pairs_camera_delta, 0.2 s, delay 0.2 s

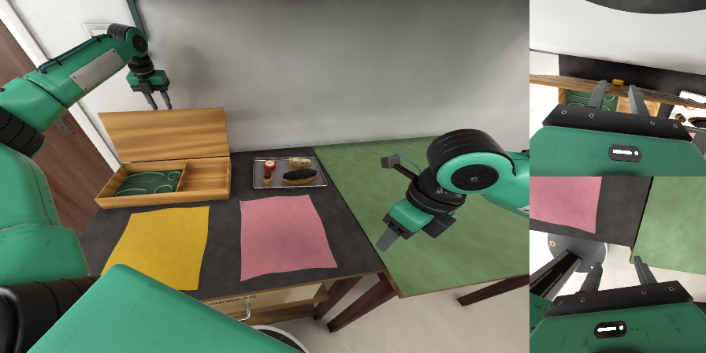R 280 134 390, 0 75 66, 88 -32 36, 60. L -389 -266 676, -3 55 83, 99 -7 8, 42. Camera 523, 0 -74 -67

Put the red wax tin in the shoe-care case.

R: position x=+0 y=+1 z=-2 rotation rx=+0.1 ry=+0.0 rz=+0.0 | L: position x=+42 y=+28 z=-45 rotation rx=+3.8 ry=+0.7 rz=+1.5 grip=+32
